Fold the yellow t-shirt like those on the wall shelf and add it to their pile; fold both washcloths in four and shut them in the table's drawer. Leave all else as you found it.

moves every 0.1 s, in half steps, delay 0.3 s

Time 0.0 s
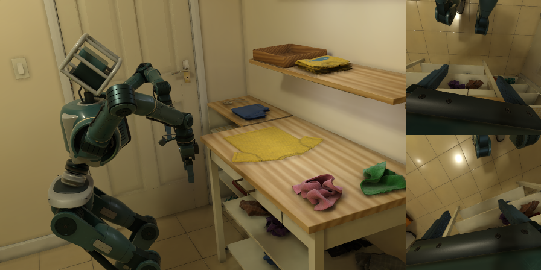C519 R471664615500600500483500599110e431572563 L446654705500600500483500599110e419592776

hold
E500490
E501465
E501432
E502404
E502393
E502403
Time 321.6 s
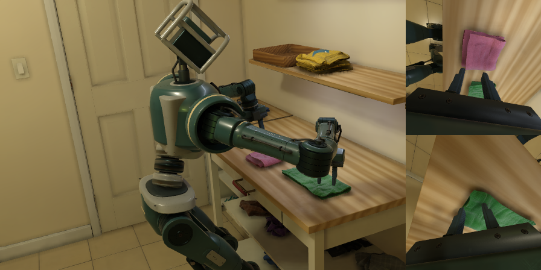C519 R593667583503599513410498543038e563610506 L543652666517598494593486534041e493618728

R507504504497528505503e508496510 L478500546503500503503
R507504504497526505500 L476500546503500503500
R509506504499526504500 L476500546503498505500
R509508504499526504500 L475500548503498505500
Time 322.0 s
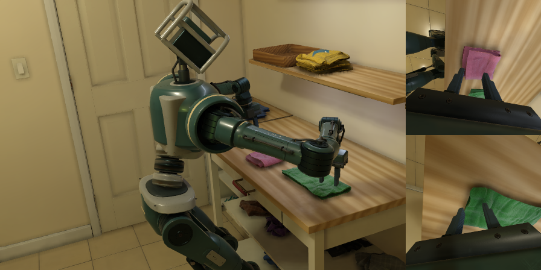C519 R595668584502599511421495561042e564610508 L538652676515599497593487534044e482615733

R509508504499526504500 L475500548503500503503
R507508506499526504500 L475500548503500503500
R507510506497526503500 L475500548503500503500
R507510504497524503500 L478500546503500505500
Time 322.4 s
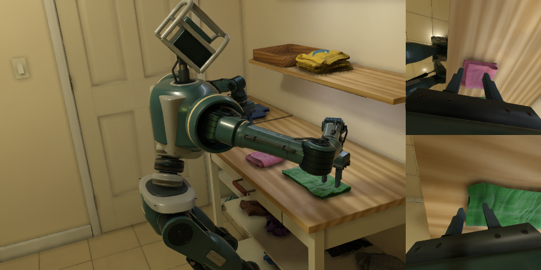C519 R597669585500600510435493576042e566611511 L533652687513599499593488534047e471611736

R505510503499522504503 L478500542
R505508503499518504500 L482500535502498502500
R503506503499516504500 L483500531503498503503
R503506503500514502500 L486500526
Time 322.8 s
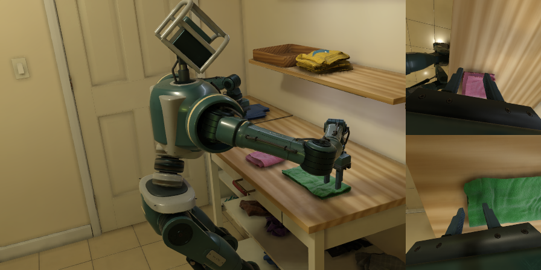C519 R598671586499600509451492587042e567612513 L528652697510599501594490534047e460607737

R502504502500510502500 L490500518
R502502500500506500500 L493500515
R502502500500504500500 L496500509
hold
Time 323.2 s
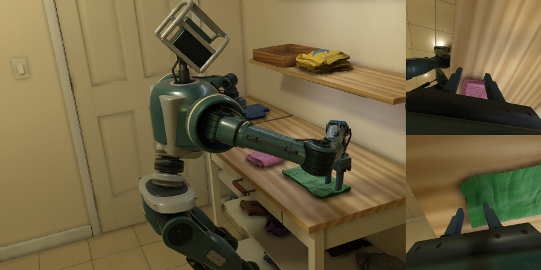C519 R599673586497600508462491592045e568613514 L524652703509600503593491534050e453603737

hold
hold
R502506500
R504512501
R504514501
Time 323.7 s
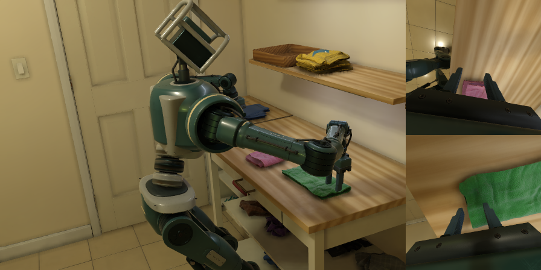C519 R599673587497600508464491593045e568613515 L523652705509600503593491535050e451602736

R502516502498500500497
R502516502
R504512501
R502506498
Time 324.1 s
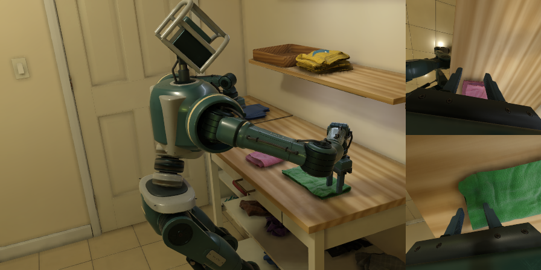C519 R600675587497600508464491593045e568614515 L523652705509600503593491535050e451602736

R500502500
hold
hold
hold
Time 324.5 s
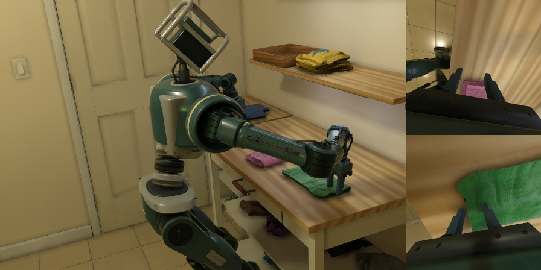C519 R600678587497600508464492593042e568615516 L523652705509600503593491535050e451602736

hold
R500502500
R500504500
R500506500
R500508500
R500508502
R500508502
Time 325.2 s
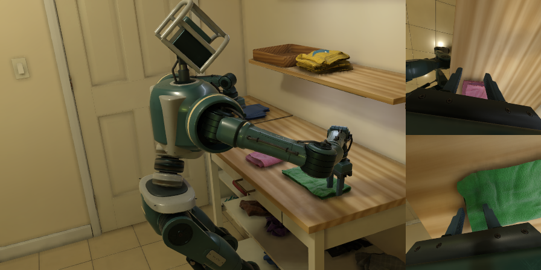C519 R600678587497600508464492593042e568615516 L523652705509600503593491535050e451602736

R500508500
hold
hold
hold
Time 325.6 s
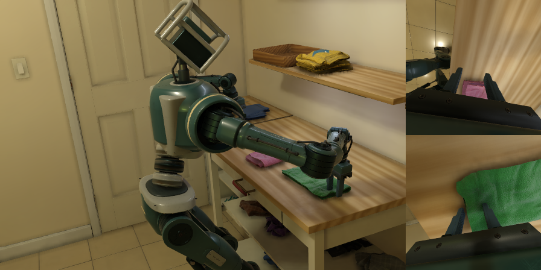C519 R600679587497600508464492593041e568616517 L523651705509600503593491535050e451602736

R498508500
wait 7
R500508502500500502497
hold
R497506503498500500493
R497506505
R497506503498500500493
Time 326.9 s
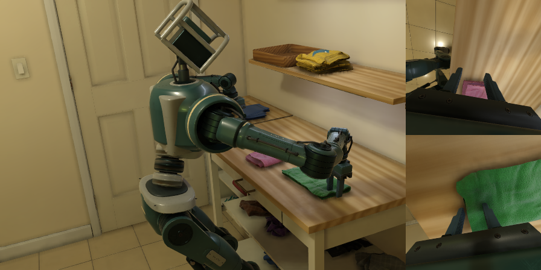C519 R600679587497600508464491593041e568616517 L523651705509600503593491535050e451602736

R498506502500500500495
R498508502500500500493
R498508502
R498506502498500502497
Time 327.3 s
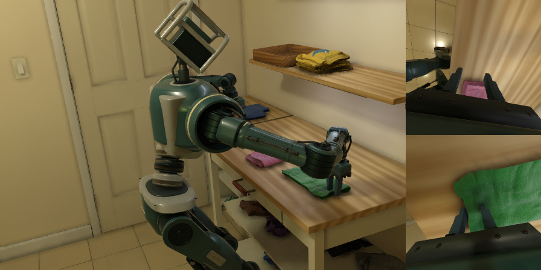C519 R600679588497600508464491593032e568616517 L523652705509600503593491535050e451602736

R497506503
R498508502498500500495
R497508503
R498508502498500502495
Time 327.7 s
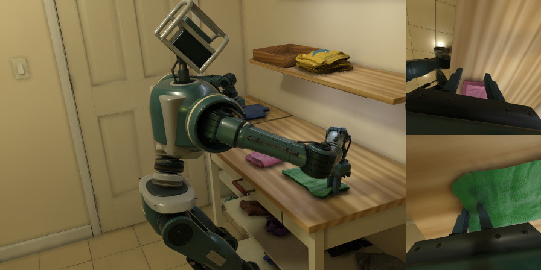C519 R600679589497600509464491593023e568616518 L523651705509600503593491535050e451602736

R497506503
R498508502500500500495
R497508503
R498506502500502500497
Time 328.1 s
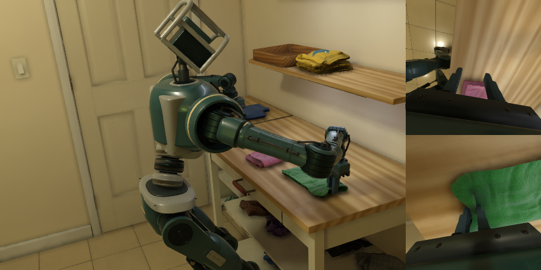C519 R599679590497600508464491593015e569617518 L523651705509600503593491535050e451602736

R497508503
R497508503498500502496
hold
R498506502
